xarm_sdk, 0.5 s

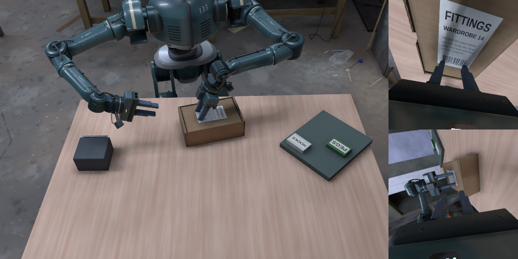R 401 -202 945, 0 92 -40, -1 -40 -92, 30. L 396 -27 878, 0 -41 -91, 100 1 0, 40. Base. Camera 1448 -195 1896, -69 9 -72, 20 98 -6
right.set_servo_cartesian([401.1, -202.0, 945.4, -113.6, 0.3, -0.3])
right.set_gripper_position(232)
left.set_servo_cartesian([396.1, -27.2, 877.7, 180.0, 24.0, 90.5])
left.set_gripper_position(308)
base.move(0.0, 0.0, 0.0)

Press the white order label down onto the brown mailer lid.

right.set_servo_cartesian([401.5, -202.1, 945.0, -113.5, 0.3, -0.3])
left.set_servo_cartesian([396.2, -19.3, 901.0, 180.2, 23.9, 90.5])
left.set_gripper_position(309)
base.move(0.1, -0.1, 0.0)
